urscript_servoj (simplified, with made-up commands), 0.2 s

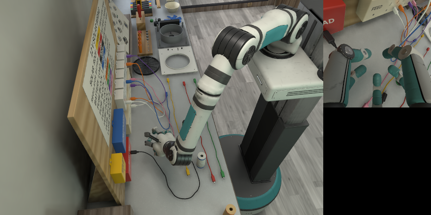R joints -39 71 83 121 -62 79, 581 175 147, 32 -72 -61, -94 -22 -25, 46, tips 0 -31 147, 29 -10 147, 18 25 147, -18 25 146, -29 -10 146. Torso joints 922. Base. Camera 561 767 1059, -1 -65 -76, -100 8 -5
servoj([-0.6786, 1.2378, 1.4408, 2.1043, -1.0901, 1.3833])
rq_move(181)
set_thumb([0.000, -0.031, 0.147])
set_index([0.029, -0.010, 0.147])
set_middle([0.018, 0.025, 0.147])
set_ring([-0.018, 0.025, 0.146])
set_little([-0.029, -0.010, 0.146])
set_torso([0.922])
set_base([0.000, 0.000, 0.0000])

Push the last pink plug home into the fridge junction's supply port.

servoj([-0.6851, 1.2245, 1.4747, 2.0765, -1.0716, 1.3963])
rq_move(182)
set_thumb([0.000, -0.030, 0.147])
set_index([0.030, -0.009, 0.147])
set_ring([-0.018, 0.024, 0.146])
